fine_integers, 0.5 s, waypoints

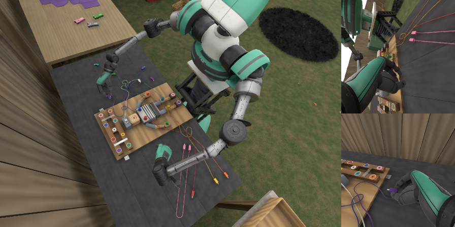R 589 -239 28, 4 58 -81, 100 -5 1, 4, tips 23 35 124, 21 59 126, 5 48 119, -9 33 67, -20 34 60. L 520 256 67, 17 -41 -90, 92 39 0, 9, tips 21 -30 124, 21 -63 125, 5 -44 116, -9 -33 67, -20 -34 60. Base. Camera 671 409 928, -34 -33 -88, -83 55 12
58891,-23879,2806,-19197,-18292,-6268,371,2257,3506,12450,2071,5922,12605,469,4831,11872,-914,3258,6686,-1975,3404,6017,52004,25565,6668,15130,22841,-3522,888,2148,-2999,12447,2102,-6340,12503,455,-4434,11588,-887,-3286,6684,-1967,-3445,6023,0,0,0

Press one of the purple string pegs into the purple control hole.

61768,-12971,11007,-16182,-25631,-1215,0,2178,4203,12317,2112,5055,12294,480,4417,11597,-937,3255,6682,-1909,3421,6023,51966,25581,6624,15134,22838,-3533,926,2177,-2958,12445,2104,-6346,12502,454,-4441,11587,-885,-3286,6753,-1905,-3455,6015,-11,-3,0
